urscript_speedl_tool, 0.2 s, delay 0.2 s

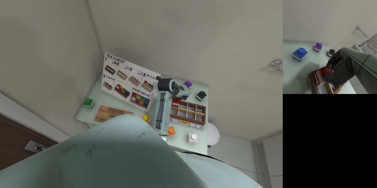R 234 758 465, 3 100 1, 92 -3 39, 26, tips 19 35 149, 30 80 150, 8 79 150, -13 52 68. Base. Head 62 57. Camera 893, 0 84 55, 100 0 0

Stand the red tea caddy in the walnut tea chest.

speedl(in_tool([0.000, -0.002, 0.091, -0.01, -0.01, 0.03]), a=5)
rq_move(232)
set_thumb([0.000, 0.000, 0.000])
set_index([0.000, 0.000, 0.000])
set_middle([0.000, 0.000, 0.000])
set_ring([0.000, 0.000, 0.000])
set_base([0.000, 0.000, 0.00])
set_head([0.00, 0.00])
